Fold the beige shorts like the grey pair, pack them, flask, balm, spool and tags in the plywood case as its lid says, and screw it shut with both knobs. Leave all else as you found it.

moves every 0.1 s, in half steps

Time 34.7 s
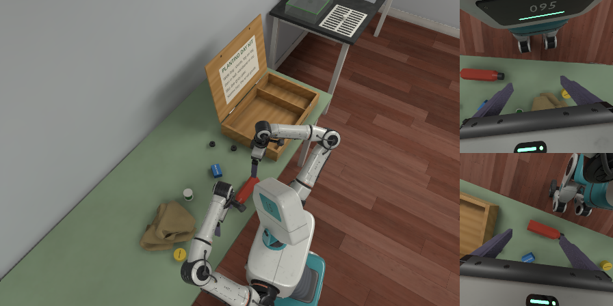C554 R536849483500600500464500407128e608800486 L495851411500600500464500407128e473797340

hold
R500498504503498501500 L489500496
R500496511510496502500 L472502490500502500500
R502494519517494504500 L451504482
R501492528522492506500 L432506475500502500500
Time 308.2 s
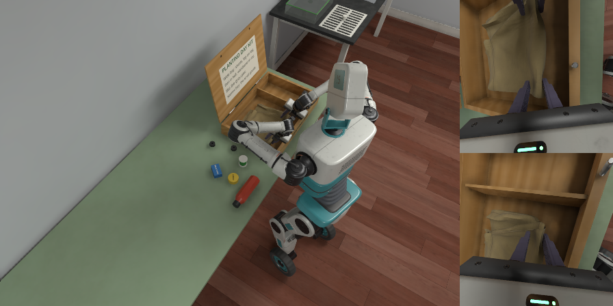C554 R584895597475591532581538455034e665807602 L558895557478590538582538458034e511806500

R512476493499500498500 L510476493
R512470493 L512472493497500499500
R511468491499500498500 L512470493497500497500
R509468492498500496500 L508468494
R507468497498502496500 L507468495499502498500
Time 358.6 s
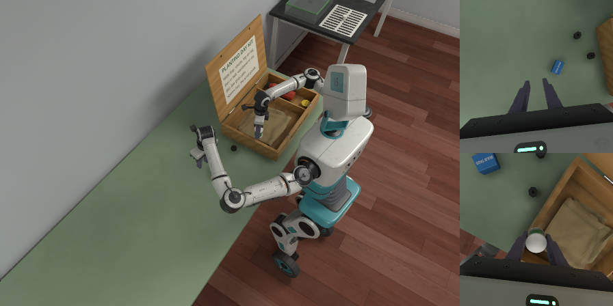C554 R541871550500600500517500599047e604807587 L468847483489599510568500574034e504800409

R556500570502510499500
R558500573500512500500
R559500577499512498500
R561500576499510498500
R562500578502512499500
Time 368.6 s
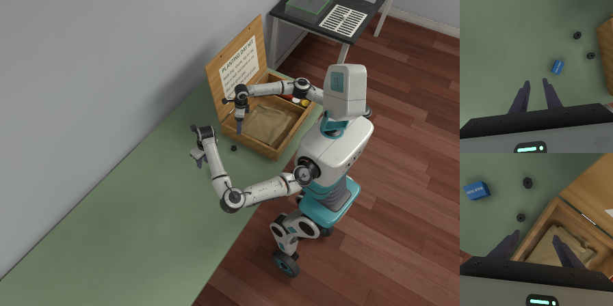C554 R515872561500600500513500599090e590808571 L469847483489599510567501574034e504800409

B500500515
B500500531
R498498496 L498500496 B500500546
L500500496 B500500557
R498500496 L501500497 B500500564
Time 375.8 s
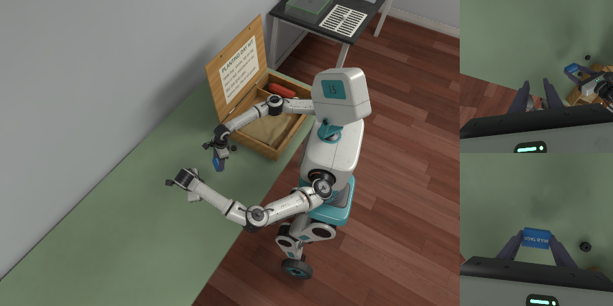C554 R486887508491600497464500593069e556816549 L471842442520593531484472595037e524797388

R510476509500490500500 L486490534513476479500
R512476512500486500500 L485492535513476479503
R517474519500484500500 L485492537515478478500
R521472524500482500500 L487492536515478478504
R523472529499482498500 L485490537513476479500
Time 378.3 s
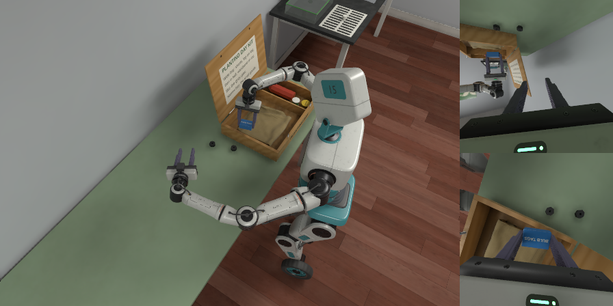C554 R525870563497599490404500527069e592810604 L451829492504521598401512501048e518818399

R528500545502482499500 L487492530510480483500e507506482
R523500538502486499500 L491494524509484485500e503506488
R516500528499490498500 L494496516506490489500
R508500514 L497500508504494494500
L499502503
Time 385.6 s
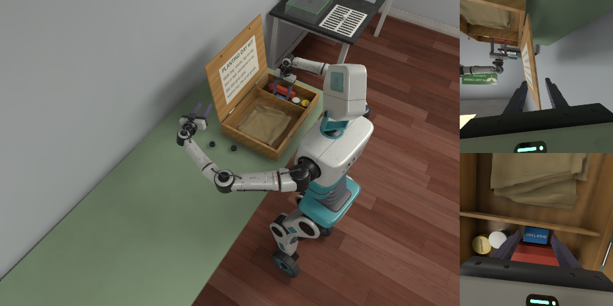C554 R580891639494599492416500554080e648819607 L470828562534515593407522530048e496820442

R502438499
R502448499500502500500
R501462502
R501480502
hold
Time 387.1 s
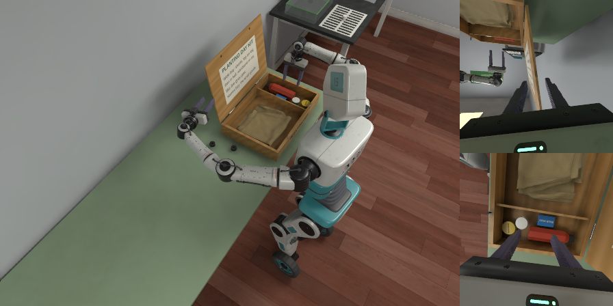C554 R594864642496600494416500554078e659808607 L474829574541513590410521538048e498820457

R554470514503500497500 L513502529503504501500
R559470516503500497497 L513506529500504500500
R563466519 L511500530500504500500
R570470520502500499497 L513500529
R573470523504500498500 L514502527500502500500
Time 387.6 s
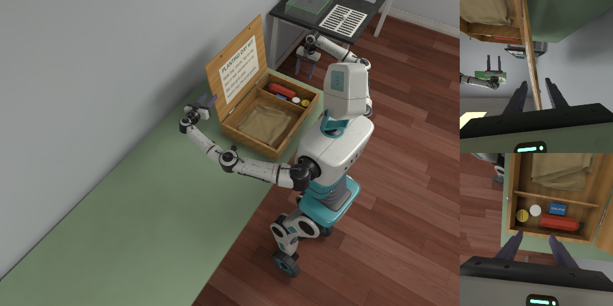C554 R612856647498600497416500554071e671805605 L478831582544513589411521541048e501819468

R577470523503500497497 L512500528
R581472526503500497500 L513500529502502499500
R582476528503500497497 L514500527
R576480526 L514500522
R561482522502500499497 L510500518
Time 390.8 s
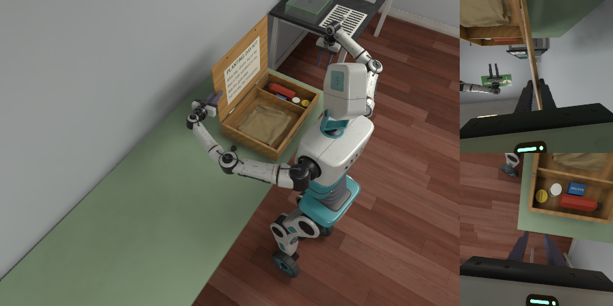C554 R638847655500600500416500554041e684804601 L487830587546511588411509545019e500822465

L537498475512506519500
L535498476512506517500
L535502476512506517500
L535504476512506519500
L534504479512506519500
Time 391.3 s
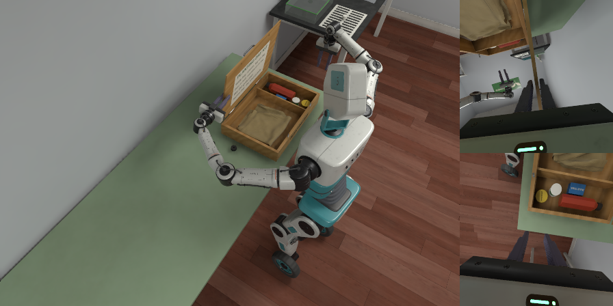C554 R638847655500600500416500554041e684804601 L498830580549509587414485549018e498825453

L536506478511506519500
L533508480511504519500
L532510478512502517500
L532512478512502517500
L530514478511504519500
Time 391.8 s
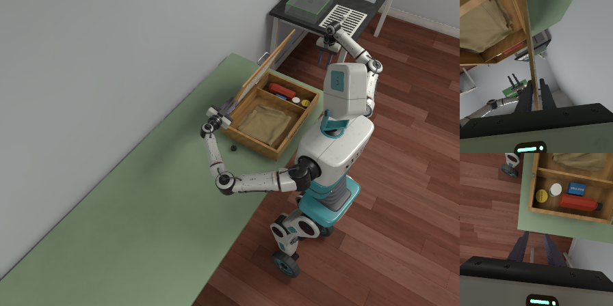C554 R638847655500600500416500554041e684804601 L507832574550509586420467550019e498829444

L529514481510502518500
L525512483511500515500
L519510488509500511500
L511506491506500508500
L505502496
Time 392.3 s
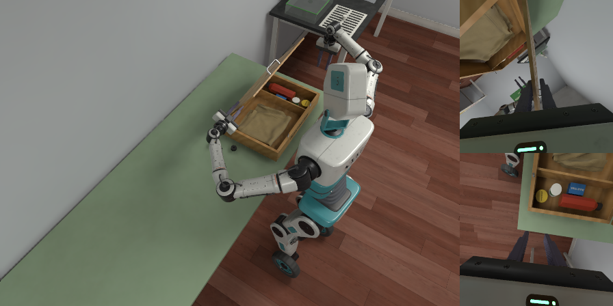C554 R638847655500600500416500554041e684804601 L515836569550509586427450547019e499832438

hold
L498498501
L498498501
L500498500502500499500
L503502497503500503500
L508506494505500507500
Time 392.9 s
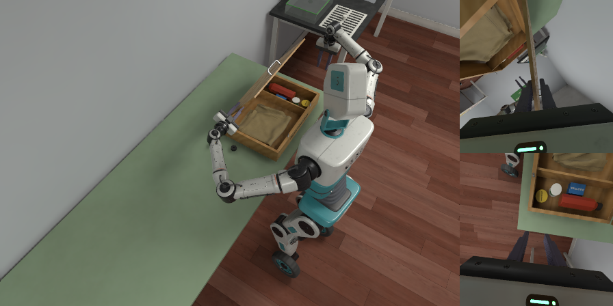C554 R638847655500600500416500554041e684804601 L516836568550509586428449547019e499833437

L513510490508500509500
L518514486509500511500
L522518484510500513500
L523520483511500515500
L523522483512500517500
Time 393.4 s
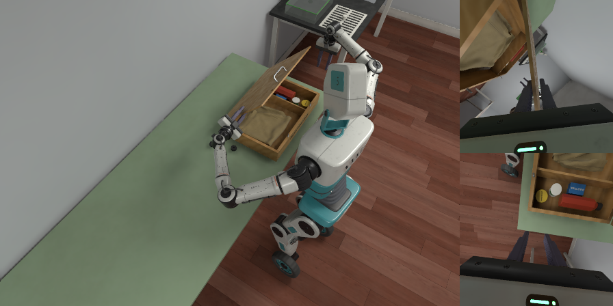C554 R638847655500600500416500554041e684804601 L521841565549507587435437542019e501837432

L523524483512500517500
L522524484512500517500
L520524485512500517500
L520526487512500517500
R500500500498502501500 L520526487512500517500
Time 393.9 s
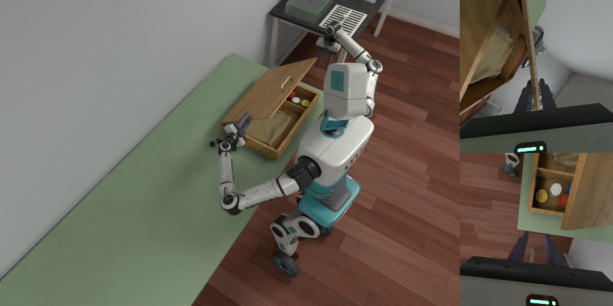C554 R638847655500600500416500554041e684804601 L528849561548506588447423534019e504843427

L519528488511500515500
R500500500500500500500 L519528488511500515500
L517528488512500517500
L517528488512500517500
R498496496 L515528489511500515500
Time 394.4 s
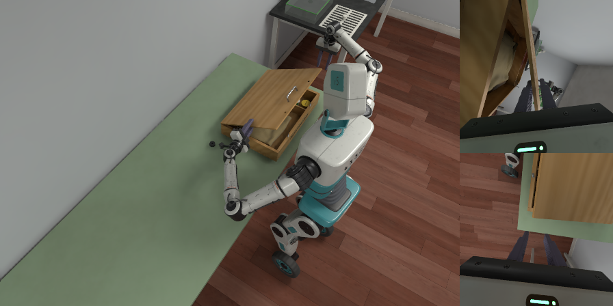C554 R638847656500600500416500555041e684804601 L532856558547505588459413526020e509849423

R496490491 L514526492510500513500
R491482484 L514526492510502513500
R487478480 L512528493510502513500
R483482475 L512532493510500513500
R480486469 L512532493510500513500
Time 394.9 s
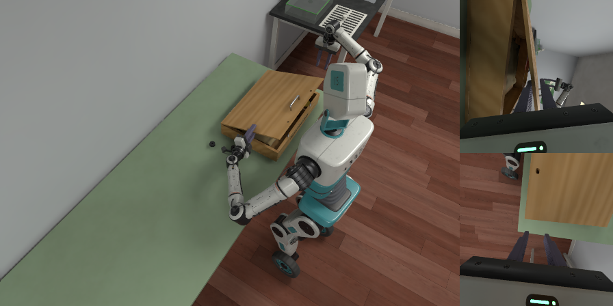C554 R635843651500600500416500554041e684804601 L536866555546503589473405517020e514856421

R475488461 L508522494507500510500
R468490451 L506510498505500507500
R461494439 L504502498
R454496428
R449494422 L502496499500500500500
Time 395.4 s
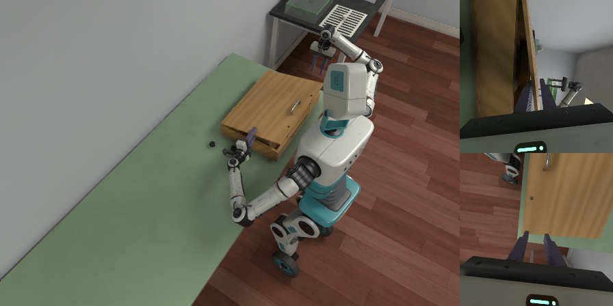C554 R625841636500600500416500555041e685804601 L537870555546502589479403513020e517859421

R445494417
R444496415
R445498417e477490508
R449498422e471486508
R454498428
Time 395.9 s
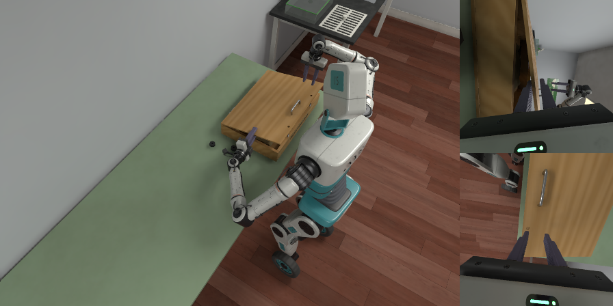C554 R610840613501600501416500555041e678802603 L537870555546502589480403513020e517859421

R459500439
R465502448e476482504
R470506450e479480502
R471510454e477488503
R473516457
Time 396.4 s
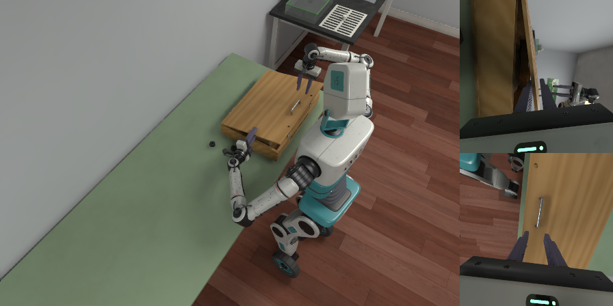C554 R600841598500600500416500555041e671798605 L537870555546502589480403513020e517859421

R475518461
R479520466
R481520471
R487516480
R491510484
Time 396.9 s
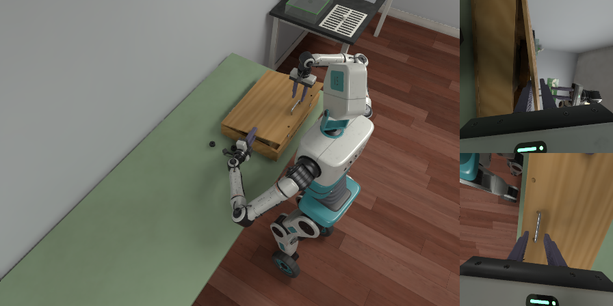C554 R594846589500600500416500555041e665799606 L537870554546502589480403513020e517859421

R496506491
hold
hold
hold
R500506500497500499500
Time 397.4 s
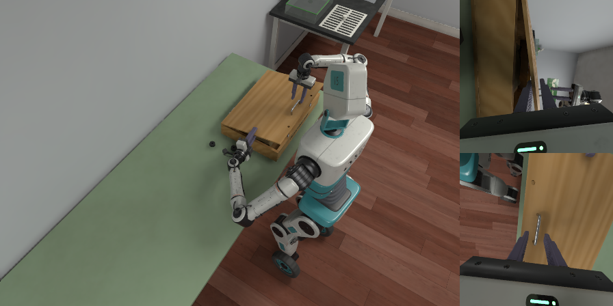C554 R594847588500600500416500555041e664799606 L537870555546502589480403513020e517859421

R502514499496500495500
R502522499494500492500
R499528498493500490500
R501532497493500490500
R501534497493500488500
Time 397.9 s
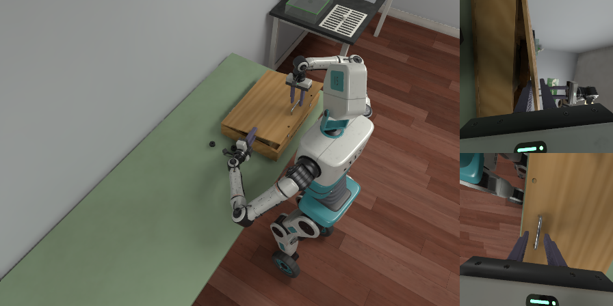C554 R594855588509599493417511554041e661801607 L537870554546502589480403513020e517859421

R501532497493500490500
R501530497493500490500
R501522497496500491500
R499516498498500494500
R500508500499500498500
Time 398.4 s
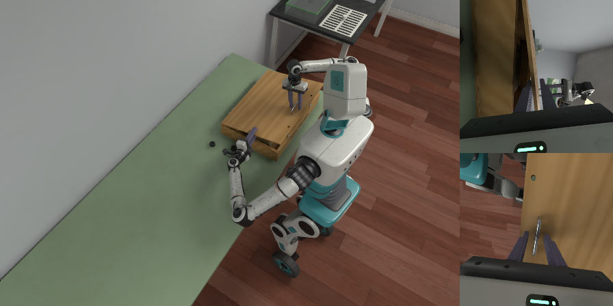C554 R594861588517598489418520554041e656804607 L537870554546502589480403513020e517859421

hold
hold
R499500498500500500460
hold
hold
hold
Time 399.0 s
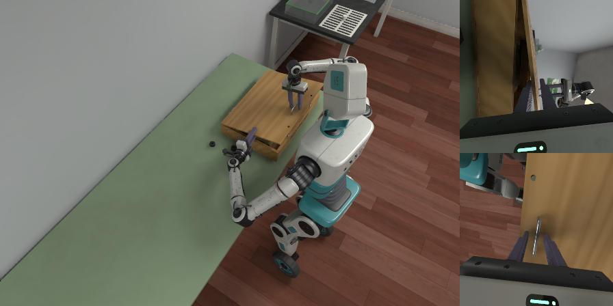C554 R594862587517598489418521553034e656804607 L537870554546502589480403513020e517859421

hold
hold
hold
hold
hold
hold
L500500500
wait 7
L500500500500500500517
hold
hold
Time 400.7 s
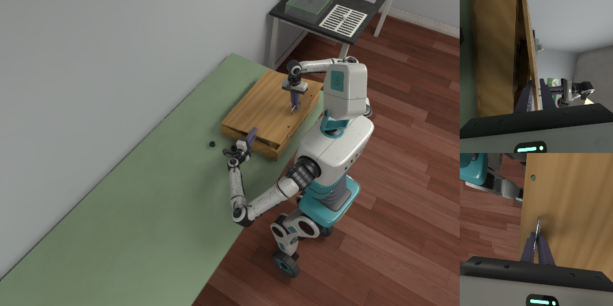C554 R594862587517598489418520554010e656804607 L537870554546502589480403513019e517859421

hold
hold
hold
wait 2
L496498491
R500496500 L491496480
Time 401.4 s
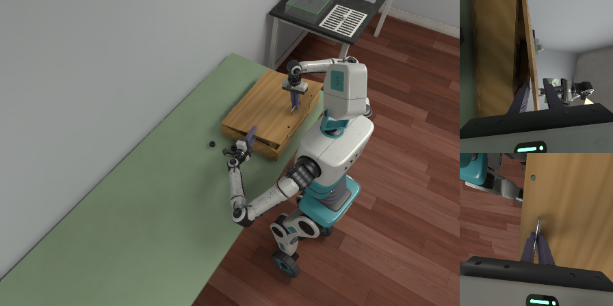C554 R594862587517598489418520554010e656804607 L537870554546502589480403513036e517859420

L487498471
L483500466
R500494500 L480498463
L478500464
L478500468
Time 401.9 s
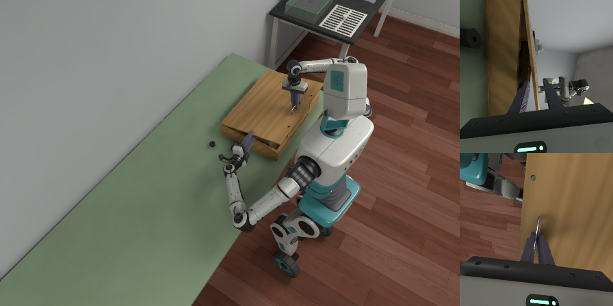C554 R594862587517598489418521554010e656804607 L532870545546502589480403513036e517856412

L478500475
L480500483493502509500
R502498499501498502500 L477500488486504519500
R502500499 L473500492482506523500
R502502499502498504500 L469502494479506527500
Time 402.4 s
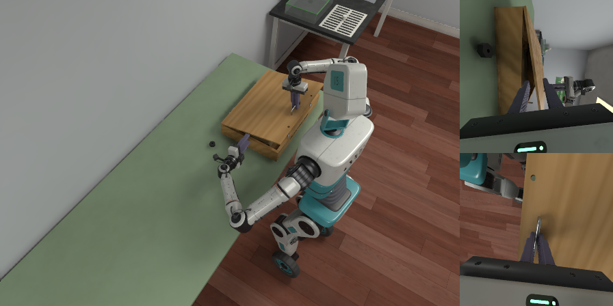C554 R594862587517598489418520554010e656804607 L525870540547516587491403522036e513847410

R504506498 L462504497479504527500
R504508498502498504500 L459504500479504527500
R504510498 L458504503477506527500
R504510498501498502500 L457506506478506529500
R504512498502498504500 L455508506480504528500
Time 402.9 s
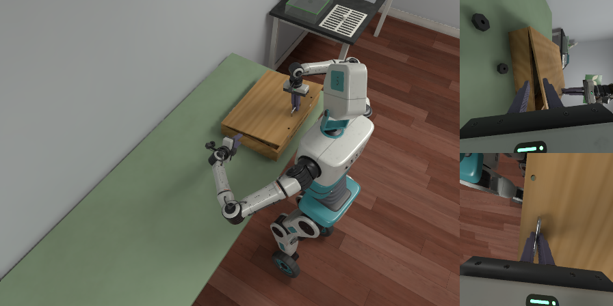C554 R594864587514599491417517554010e659806607 L515871540544543579515410540036e505836415

R504512498502498504500 L457506507479504527500
R504510498502498504500 L458506509477506527500
R504512498502498504500 L461508510477506527503
R504512498502498504500 L463508509477504523500
R504512498502498506500 L465506511477500518505
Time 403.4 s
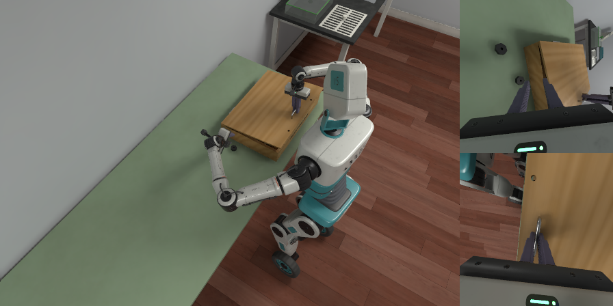C554 R595869586510599493417512554010e662807607 L502873543533570563541429558036e500830427

R504512498502498506500 L468508512475500517500
R504510498502498504500 L468510512474500516508
R504510498502498504500 L468512512476500515500
R504510498 L467514510476498515500
R502508499501498502500 L468514512473498514500
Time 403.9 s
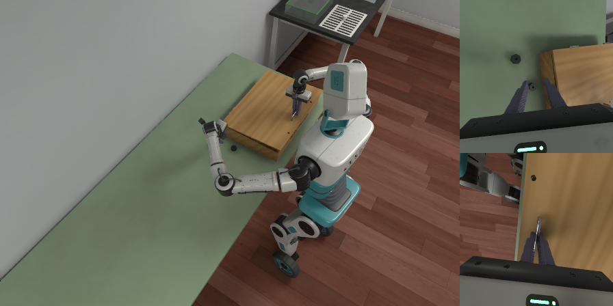C554 R596873586506600496416507554010e665809607 L493876546521587544549451572044e497825443

R502506499501498502500 L468514512473500514505
R502506499503498503500 L468516512474500516500
R502506499 L470518511476500515503
R504506498501498502500 L470518511476500515500
R504506498501498502500 L468518512474498516503
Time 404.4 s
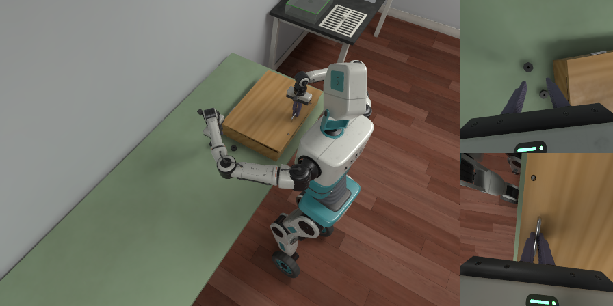C554 R596876586503600498416504554010e666810606 L484881549509597521554478581052e499820463

R502506499501498502500 L471518513476498515500
R502504499501498502500 L476516510480500513500
R502502499 L479514507482500510500
R502500499501498502500 L485510504488500507500
L493504503493500505500
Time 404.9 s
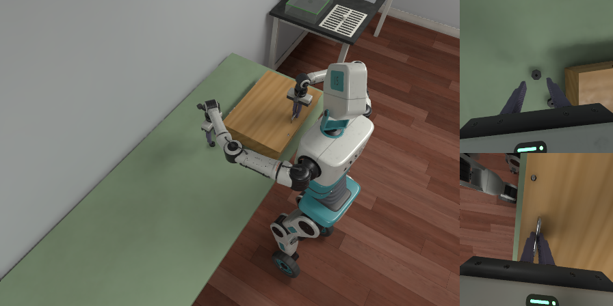C554 R596877586502600499416502554010e667811606 L477886551499600502555499584055e506817480

hold
hold
hold
hold
R502498499
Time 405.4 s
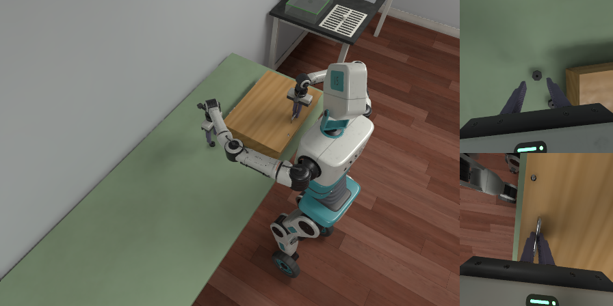C554 R596877586501600499416502554010e668811606 L477886552498600501554500584055e507817481

R502500499
R502502499
R502502499500498500500
R502502499
R502502499
R502504499
R502506499
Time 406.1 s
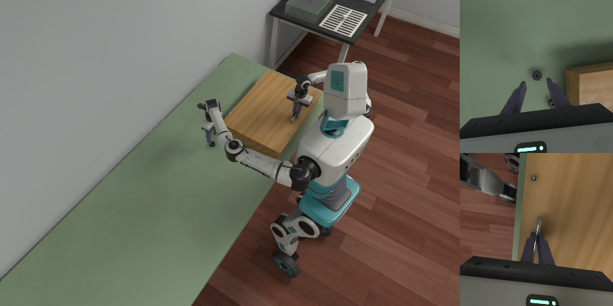C554 R596878586501600499416501554010e668811606 L477886551498600501554500584055e507817481

R502508499501498502500
R502510499
R500500500500500500500
hold
hold
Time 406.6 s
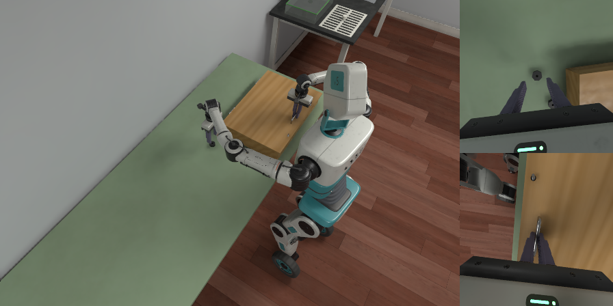C554 R596878586500600500416500555010e668811606 L477886552498600501554500584055e507817481

hold
hold
hold
R500500500500498500530
hold
R502500499
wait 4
R500500500
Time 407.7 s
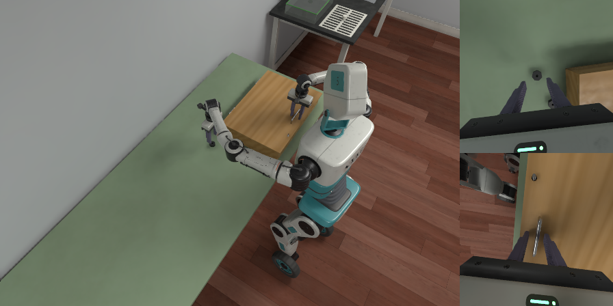C554 R596878586500600500416500554040e669811606 L477885552498600501554500584055e507817481

hold
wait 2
R500494500 L500502500
R500486500 L498506501
R500478500 L498508501
R500474500 L499508503499498498500
